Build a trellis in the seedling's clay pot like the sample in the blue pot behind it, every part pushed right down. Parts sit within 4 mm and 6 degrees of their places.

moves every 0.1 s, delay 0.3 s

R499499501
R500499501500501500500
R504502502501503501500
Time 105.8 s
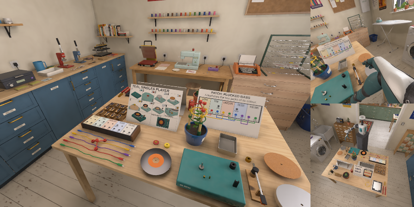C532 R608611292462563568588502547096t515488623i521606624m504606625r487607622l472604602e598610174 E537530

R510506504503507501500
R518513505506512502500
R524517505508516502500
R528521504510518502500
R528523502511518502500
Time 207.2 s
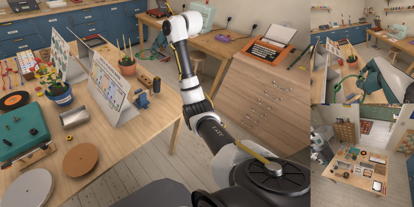C549 R498579406437578505509500600009t517530625i515563625m507544567r490541561l478540554e539598321 E473547

B498479512
B498476514
B498473516
B497471517
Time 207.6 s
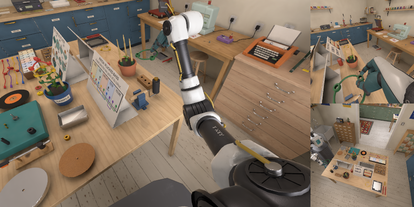C549 R499579406437577505509500600009t517530625i515563625m507544567r490541561l478540554e539598321 E473547

Rt499505499 B497468518
B497465520
B497462521
B496460523
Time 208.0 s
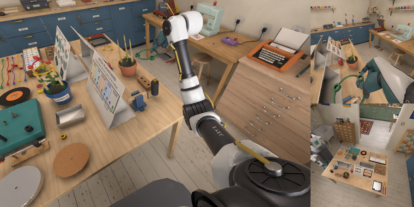C549 R498579406437577505509500600009t516530625i515563625m507544567r490541561l478540554e539598321 E473547

B496457525
B497455526
B497453526
Rt502504499 B496451527
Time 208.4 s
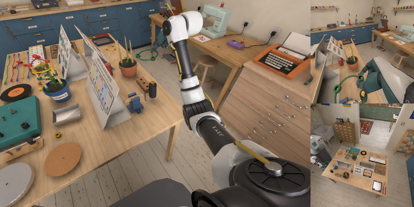C549 R498579406437577505509500600008t515530625i515563625m507544567r490541561l478540554e539598321 E473547

B496451528
B496449530
B496447530
B495445531
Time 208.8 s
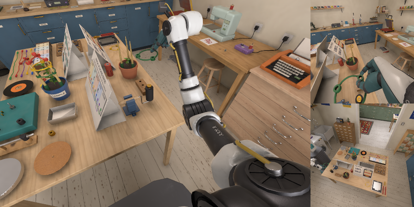C549 R498579406437577505509500600009t516530625i515563625m507544567r490541561l478540554e538598321 E473547

B495445531
B496445532
B496445532
B496443533
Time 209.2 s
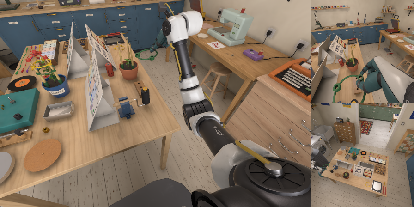C549 R498579406437577505509500600009t517530625i515563625m507544567r490541561l478540554e539598321 E473547

B496442533
B496443532
B495444532
B495445532
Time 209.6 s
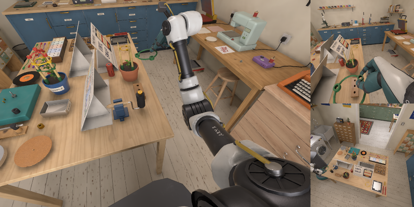C549 R498579406437578505509500600009t517530625i515563625m507544567r490541561l478540554e539598321 E473547

B496445532
B496446530
B496446530
Rt499505499 B496448530
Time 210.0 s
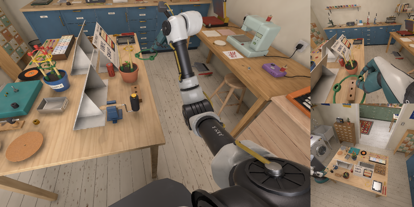C549 R498579406437577505509500600009t517530625i515563625m507544567r490541561l478540554e538598321 E473547

B496449530
B496450528
B496452527
B496454526
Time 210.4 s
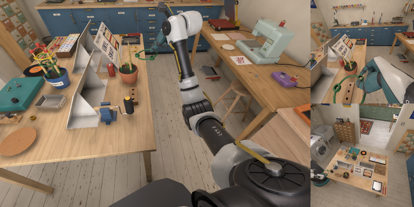C549 R498579406437577505509500600008t516530625i515563625m507544567r490541561l478540554e538598321 E473547

B496456526
B497459524
B497461522
Rt502504499 B497464520
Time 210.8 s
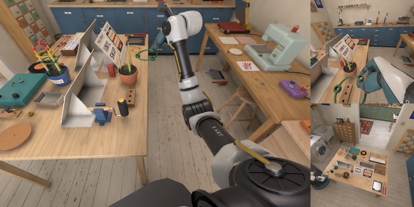C549 R498579406437577505509500600008t515530625i515563625m507544567r490541561l478540554e538598321 E473547

B497466519
B497468518
B497471517
B498474515
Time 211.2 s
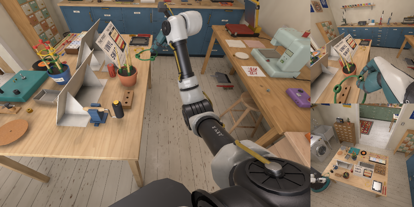C549 R498579405437577505509500600009t516530625i515563625m507544567r490541561l478540554e538598321 E473547

B498478513
B498481511
B498484509
B499487507
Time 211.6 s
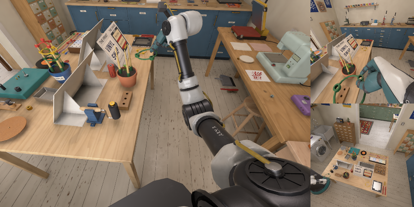C549 R498579405437577505509500600009t517530625i515563625m507544567r490541561l478540554e537598321 E473547

B499490506
B499494504
B500497502
B500498501
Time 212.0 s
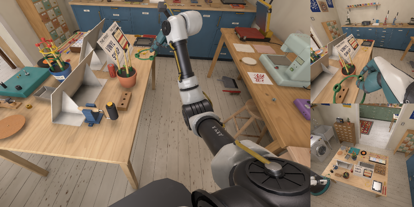C549 R498579405437577505509500600009t517530625i515563625m507544567r490541561l478540554e538598321 E473547

B501495503
B501491506
B502486510
B503482513
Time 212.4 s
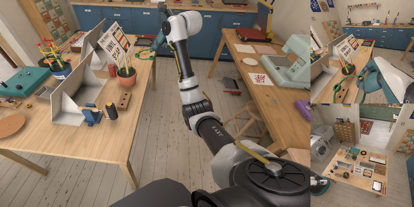C549 R498579406437578505509500600009t517530625i515563625m507544567r490541561l478540554e539599321 E473547

B504478516
Rt499505499 B504474518
B505470521
B506466524
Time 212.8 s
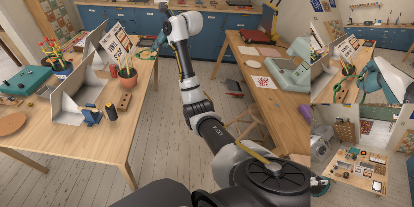C549 R499579406437577505509500600009t517530625i515563625m507544567r490541561l478540554e539598321 E473547

B507463527
B507459529
B508455531
B508452534
